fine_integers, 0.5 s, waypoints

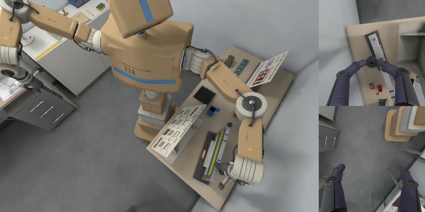R 317 -488 447, 0 0 -100, 0 100 0, 126, tips 0 -74 146, 0 74 147. L 433 514 337, -1 0 -100, -44 -90 0, 21, tips 0 19 145, 0 -19 146. Base. Camera 516 261 1149, -38 -17 -91, -29 96 -5
31715,-48775,44732,-2,-31397,10,12610,0,-7439,14612,0,7364,14674,43319,51433,33729,30585,-7119,-113,2130,0,1902,14543,0,-1888,14567,0,0,0

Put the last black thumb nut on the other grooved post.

31677,-48877,44696,-5,-31406,-13,12610,0,-7436,14613,0,7360,14675,48160,48180,33506,30870,-5985,-118,639,0,496,14013,0,169,13771,1,-3,-2
